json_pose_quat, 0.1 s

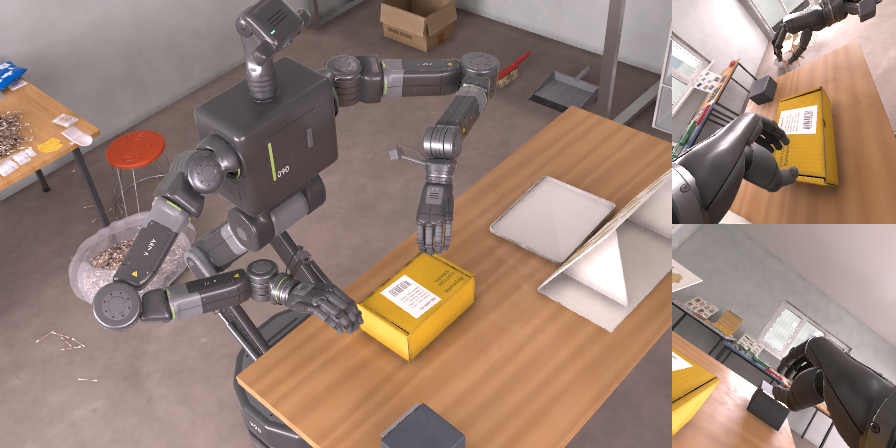R 446 -199 161, 81 14 -57, 57 10 82, 18, tips 15 31 124, 21 63 125, 4 64 125, -12 63 121, -28 66 109. L 405 86 154, 3 -4 -100, -48 87 -4, 36, tips 15 -22 125, 21 -72 125, 4 -72 125, -12 -73 122, -27 -75 109. Base. Camera 1273 -872 1381, -58 47 -66, 70 71 -11
{"right": {"position": [0.446, -0.199, 0.161], "rotation": [0.298, 0.572, 0.679, 0.352], "gripper": 0.018, "thumb": [0.015, 0.031, 0.124], "index": [0.021, 0.063, 0.125], "middle": [0.004, 0.064, 0.125], "ring": [-0.012, 0.063, 0.121], "little": [-0.028, 0.066, 0.109]}, "left": {"position": [0.405, 0.086, 0.154], "rotation": [0.008, -0.250, 0.968, -0.021], "gripper": 0.036, "thumb": [0.015, -0.022, 0.125], "index": [0.021, -0.072, 0.125], "middle": [0.004, -0.072, 0.125], "ring": [-0.012, -0.073, 0.122], "little": [-0.027, -0.075, 0.109]}, "base": [0.000, 0.000, 0.000]}

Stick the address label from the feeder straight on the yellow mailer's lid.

{"right": {"middle": [0.004, 0.063, 0.125], "little": [-0.027, 0.066, 0.109]}, "left": {"position": [0.406, 0.134, 0.160], "rotation": [0.014, -0.304, 0.952, -0.027], "thumb": [0.015, -0.021, 0.125], "index": [0.021, -0.072, 0.126], "ring": [-0.012, -0.072, 0.122]}}
